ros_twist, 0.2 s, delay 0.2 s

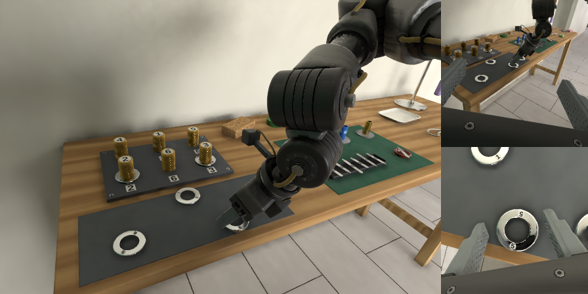R 448 -397 31, 49 -18 -85, -35 -94 0, 67. L 547 79 242, -17 -98 -7, -98 18 -12, 110. Camera 369 -23 394, 26 -82 -51, -94 -34 6

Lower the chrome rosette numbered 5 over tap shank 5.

right_twist: {linear: {x: 0.002, y: 0.001, z: -0.027}, angular: {x: 0.00, y: 0.00, z: 0.00}}
right_gripper: {position: 0.067}
left_twist: {linear: {x: 0.000, y: 0.000, z: 0.000}, angular: {x: 0.00, y: 0.00, z: 0.00}}
left_gripper: {position: 0.110}
